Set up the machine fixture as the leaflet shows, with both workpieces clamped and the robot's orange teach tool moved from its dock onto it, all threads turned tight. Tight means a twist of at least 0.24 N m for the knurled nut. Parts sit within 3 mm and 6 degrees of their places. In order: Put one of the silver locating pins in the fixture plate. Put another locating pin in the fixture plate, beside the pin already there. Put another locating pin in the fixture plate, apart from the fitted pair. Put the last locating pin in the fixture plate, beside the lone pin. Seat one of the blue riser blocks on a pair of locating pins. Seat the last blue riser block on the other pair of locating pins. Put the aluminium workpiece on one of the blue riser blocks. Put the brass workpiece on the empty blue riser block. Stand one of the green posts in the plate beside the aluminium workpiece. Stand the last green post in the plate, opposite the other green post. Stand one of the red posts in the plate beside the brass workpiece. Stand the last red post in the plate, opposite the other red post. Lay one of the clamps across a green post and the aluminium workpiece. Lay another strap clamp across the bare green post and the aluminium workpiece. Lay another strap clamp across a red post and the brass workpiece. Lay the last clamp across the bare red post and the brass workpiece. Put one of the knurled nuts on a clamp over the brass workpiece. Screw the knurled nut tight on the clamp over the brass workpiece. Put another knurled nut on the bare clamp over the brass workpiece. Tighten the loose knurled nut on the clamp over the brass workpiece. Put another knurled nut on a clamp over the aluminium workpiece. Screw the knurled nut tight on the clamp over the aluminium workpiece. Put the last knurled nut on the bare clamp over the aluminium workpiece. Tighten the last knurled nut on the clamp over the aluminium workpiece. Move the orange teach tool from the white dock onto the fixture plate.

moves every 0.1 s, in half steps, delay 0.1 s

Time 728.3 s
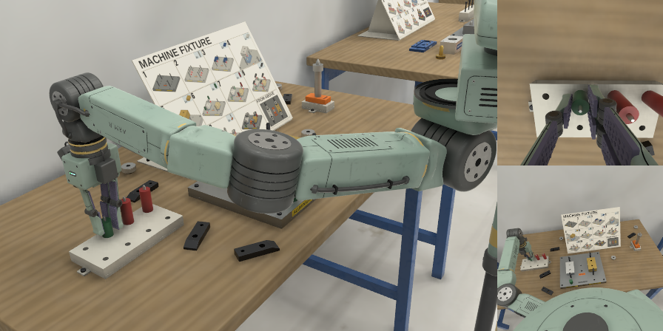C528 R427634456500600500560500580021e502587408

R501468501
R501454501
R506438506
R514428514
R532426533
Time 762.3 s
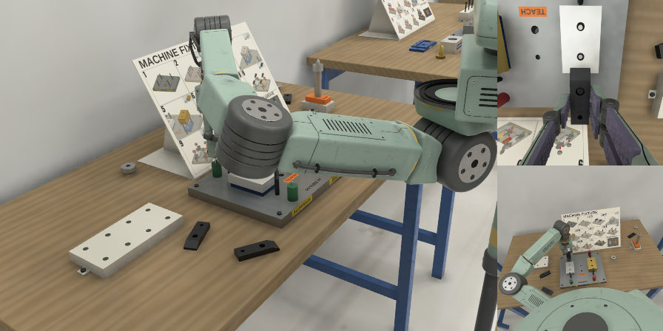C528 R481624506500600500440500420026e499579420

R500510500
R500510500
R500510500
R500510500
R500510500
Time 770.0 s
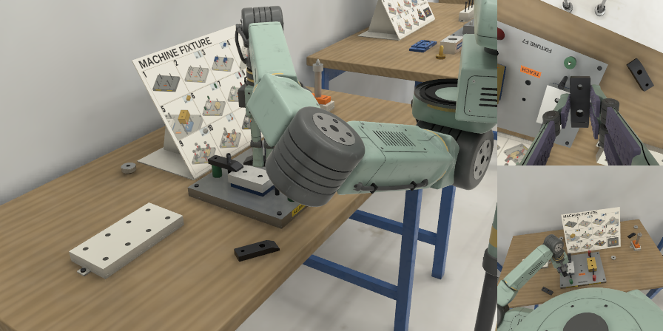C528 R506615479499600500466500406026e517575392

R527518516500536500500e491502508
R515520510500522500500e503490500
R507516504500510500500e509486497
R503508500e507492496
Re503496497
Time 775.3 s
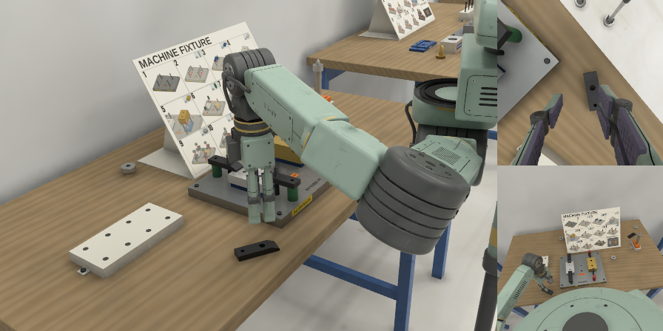C528 R499627449500600501521500402048e542579371

R491520479499484501500e514506492
R496512490500492500500e507502496
hold
hold
hold
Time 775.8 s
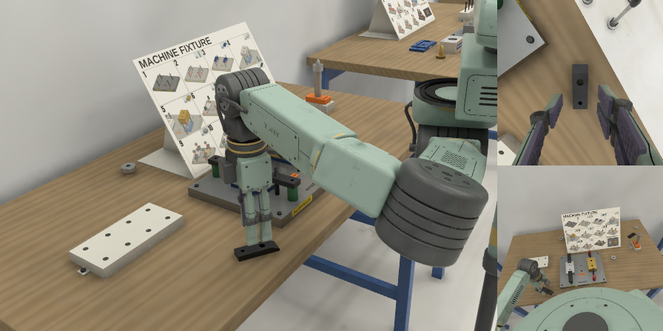C528 R496632443500600500535500406048e546581369

hold
R500506500
R500514500
R501524501
R501532501500498500500
R500536500
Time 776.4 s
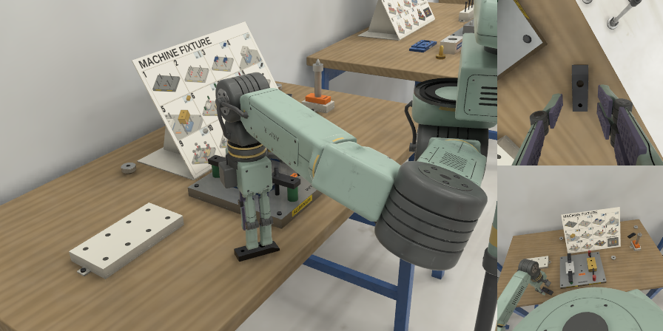C528 R496635443500600500534500406048e546583368

R501534499499500501471
R500524500
R500516500500500500500
hold
hold
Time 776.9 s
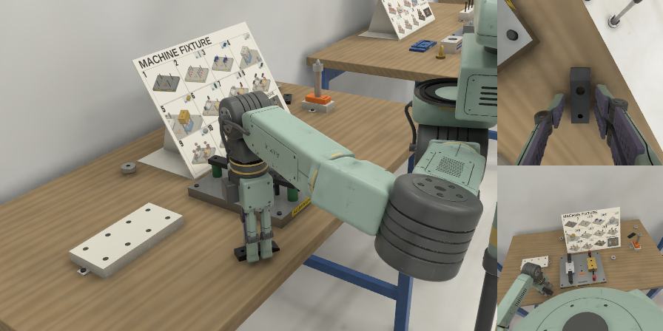C528 R496642443500600500535500406037e545586368

hold
hold
hold
hold
R501492501500498500500
R501480504500496500500
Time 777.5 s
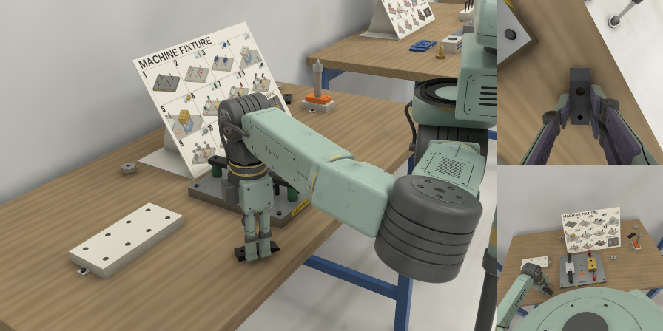C528 R496642443500600500535500406026e546586368

R505464511500492500500
R509450519500484500500
R520442536500468500500
R529440553500454500500
R537442567500442500500
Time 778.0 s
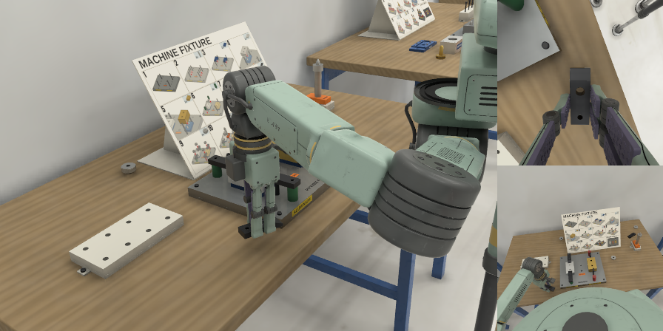C528 R499631449500600500551500414026e544579370

R539446573500436500500e470450535
R541448574501436499500e457472539
R541452574501436499500e442490541
R542460579501432499500e442480550
R543472580501430499500e441480554
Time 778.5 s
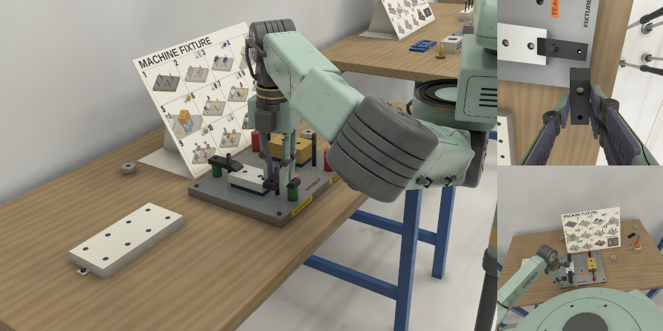C528 R511617470500600500592500460026e532566383

R546478583501426501500e435486562
R543484583501426501500e432494571
R545488584501426499500e432494579
R545488584501426499500e434494585
R546488583501426499500e441494589
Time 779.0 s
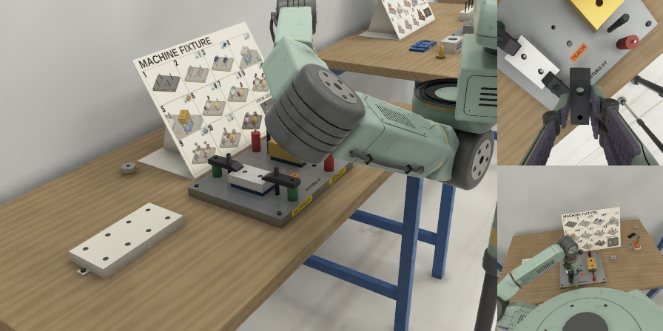C528 R522613489500600499598500519026e518563398

R545488582503426500500e447496595
R541490577501432501500e450504595
R537496570500438500500e454512591
R530508554501452499500e463520574
R520518536501466499500e473522550
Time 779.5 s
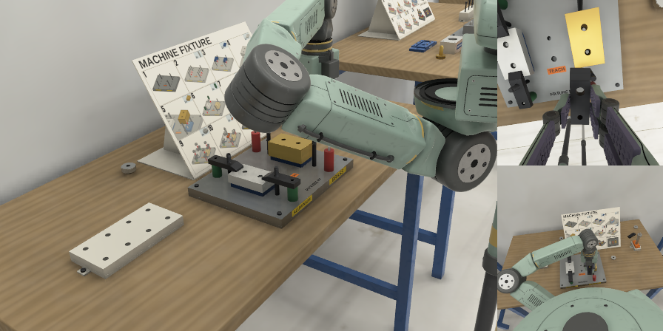C528 R532611509500600499570501571026e505563423

R511520520501480501500e485516528
R507516510500490500500e494506511
hold
R500502500
hold
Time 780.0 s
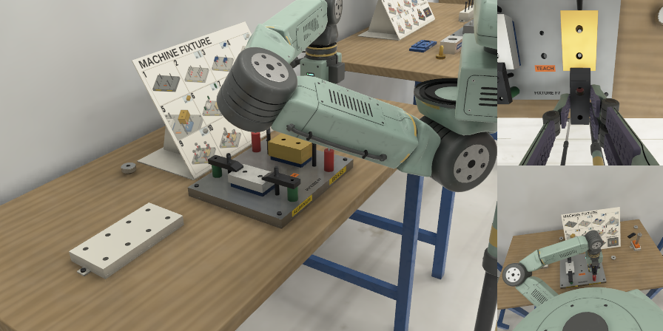C528 R535615513500600500560500580026e501566430

hold
hold
R500502500
R500506500
R500510500
R500510500
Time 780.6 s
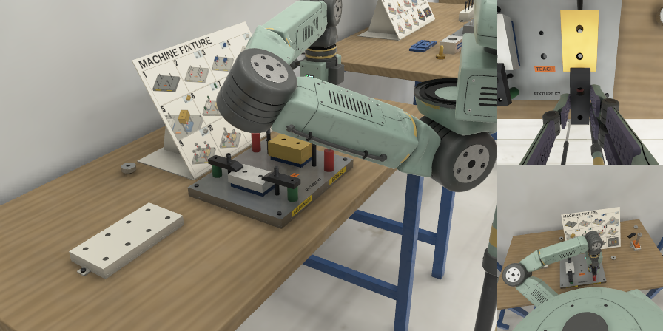C528 R535616513500600500561500580026e501566430

R500510500
R500510500
R500510500
R500510500
R500510500
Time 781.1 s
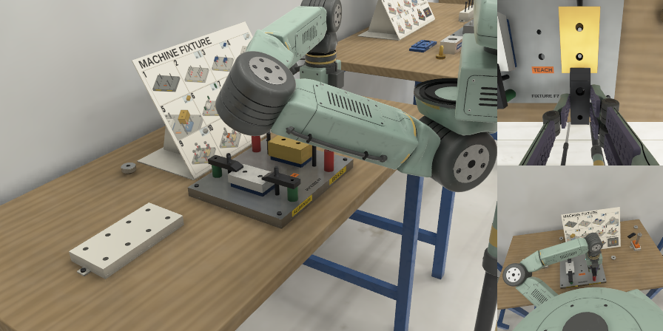C528 R535619513500600500561500580026e500567430

R500510500
R500510500
R500510500
R500510500
R500510500
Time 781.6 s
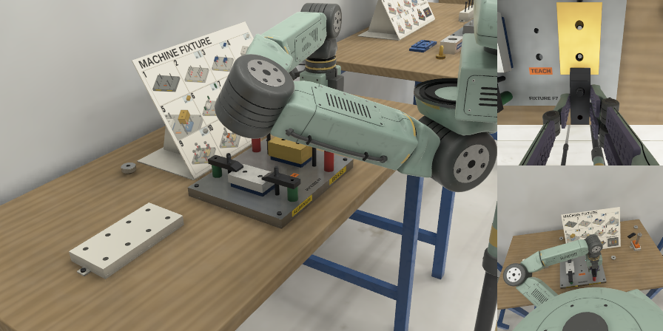C528 R535622513500600500561500580026e500568430

R500510500501498501500
R500510500
R500510500500500500500
R500510500
R500506500
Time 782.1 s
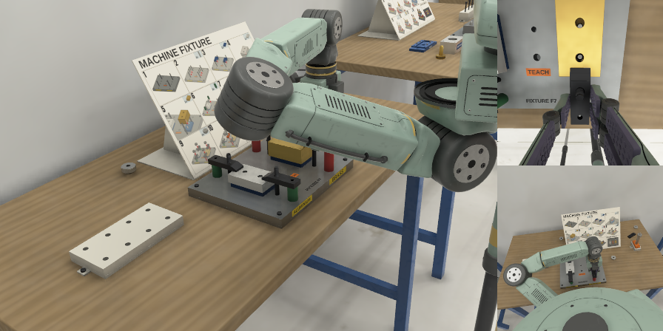C528 R534625513500600500560500580026e500569430

R500500500
hold
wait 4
R500500500500500500514
hold
hold
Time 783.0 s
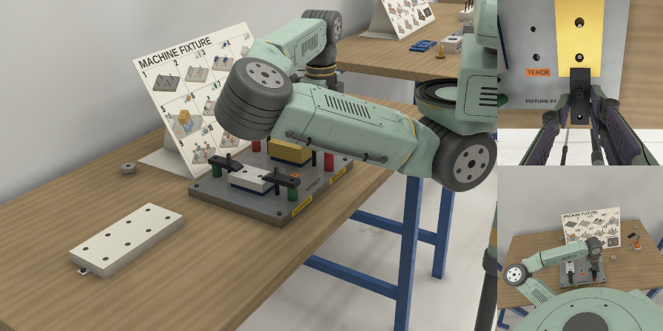C528 R534625513500600500560500580032e500569430

hold
R500498500
R500490500
R500480500
R499462499
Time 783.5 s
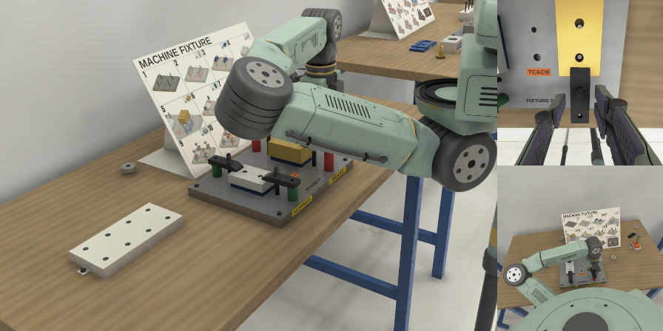C528 R534623513500600500560500580040e500569430

R496448496500496500508
R485442490500486500500
R471444481500472500500
R453458471500454500500e519490454
R436472459500438500500e510516449
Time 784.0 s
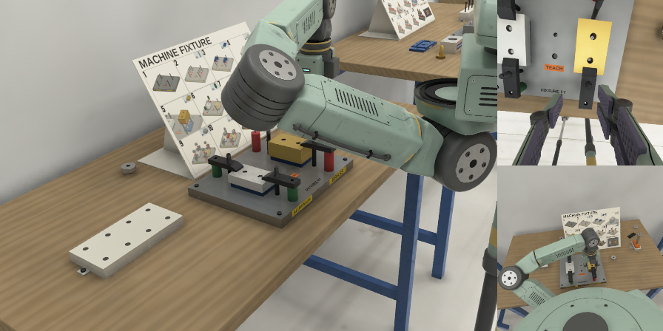C528 R530610510500600501548500587048e503564426

R426482452500428500500e514516442
R423484452500426500500e527498438
R425484450500426500500e537484443
R422484450500426500500
R423486452497426500500
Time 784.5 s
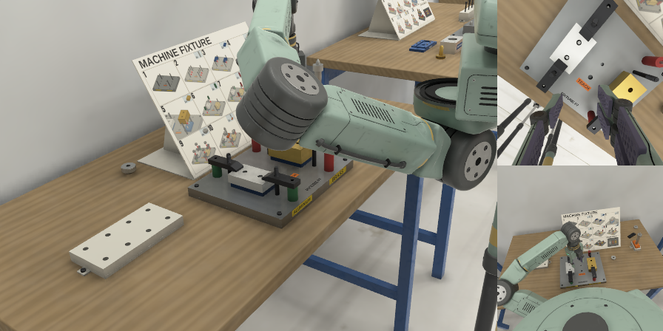C528 R511605498500600501486499599048e509564411

R426486452497428500500e532484467
R426484452499428501500e515508472
R422486450501426501500e512510475
R423486452500426500500e520490481
R425484453499428501500e524478488
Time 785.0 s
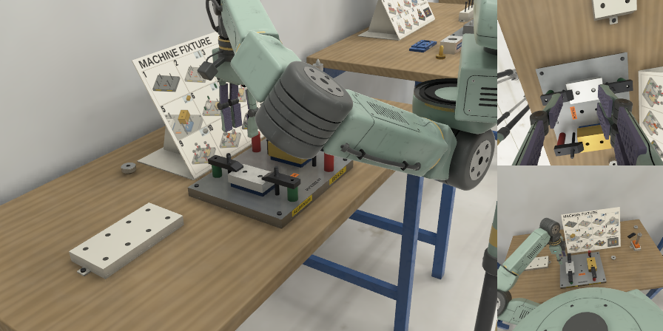C528 R491601485501600501428500569048e515563402

R425484453499428501500e523476492
R423486452499428501500e506496494
R430486453499432501500e494510497
R439490462499440501500
R450490468499452501500
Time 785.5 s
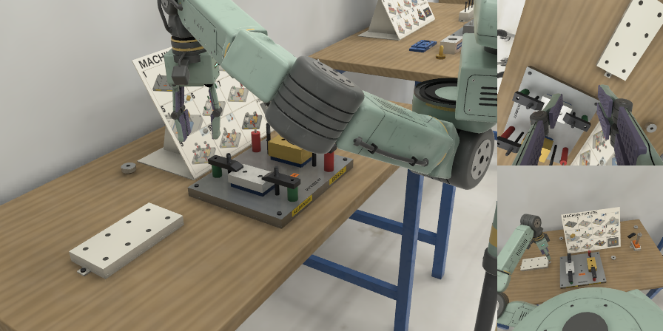C528 R472598473501600500401501512048e518561400

R461492476500464503500
R475494485501476501500
R485498490500484500500
R493498496
R497500500499498501500
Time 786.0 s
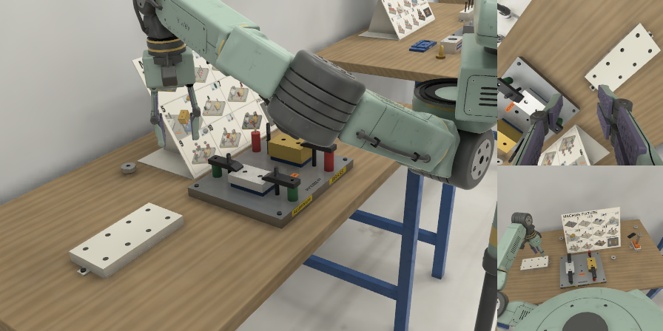C528 R464596468500600500401501486048e519559400

R500500500
hold
hold
B500498499
B500495498
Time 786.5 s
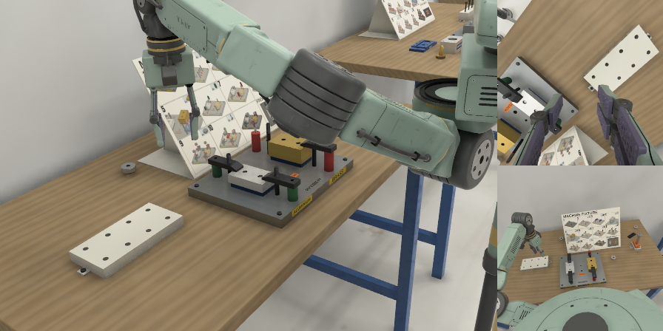C528 R464596468500600500401500486048e519559401

B500492498
B501488497
B501485495
B501481494
B500478493
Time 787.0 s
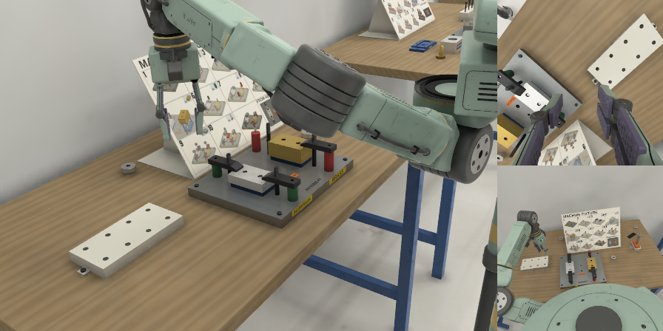C528 R466596476500600500401500487048e520559406

B501475493
B501473492
B501471491
B501468489
B501465489
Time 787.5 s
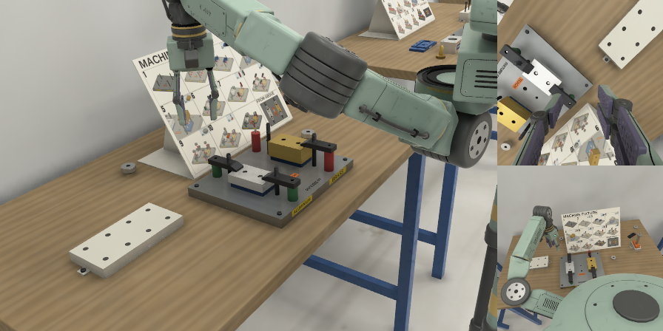C528 R472596494500600500400500490048e524559422

B501462488
B501461488
B501459487
B502457487
B502456486
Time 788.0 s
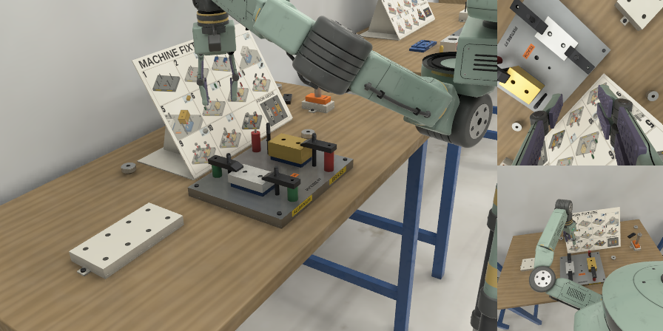C528 R482596520500600500400500495048e530559445

B501455486
R500500500 B501455486
B501454486
B502453485
B502453485
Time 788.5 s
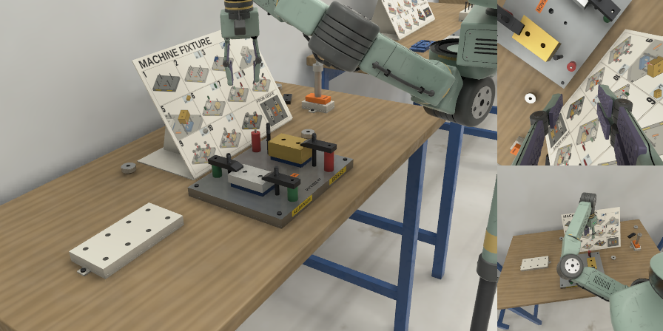C528 R496596554500600500400500500048e541559479

B501453485
B501453486
B501453486
B502454486
B501456486
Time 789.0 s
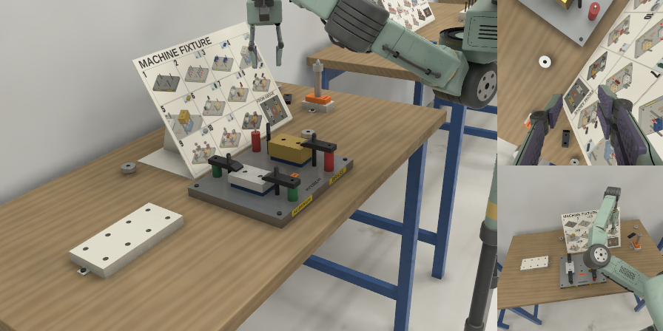C528 R510596581500600500400500505048e550559501

B501456486
B501458487
B502461488
B502463488
B501464489
